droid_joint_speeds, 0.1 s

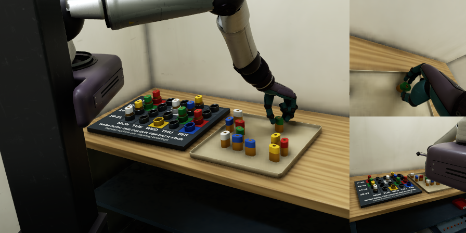R joints 74 88 46 76 53 -36 -88, 493 -451 45, 0 0 -100, 55 -84 0, 28, tips 14 25 124, 24 68 125, 6 68 125, -10 40 66, -22 39 59. Torso joints 914. Camera -842 -457 629, 90 22 -39, 20 -98 -9

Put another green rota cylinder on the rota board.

[0.00, 0.00, 0.00, 0.00, 0.00, 0.00, 0.00, 0.77, 0.009, 0.048, 0.000, 0.000, -0.051, 0.000, 0.000, -0.052, -0.001, 0.000, 0.000, 0.000, 0.000, 0.000, 0.000, 0.000]
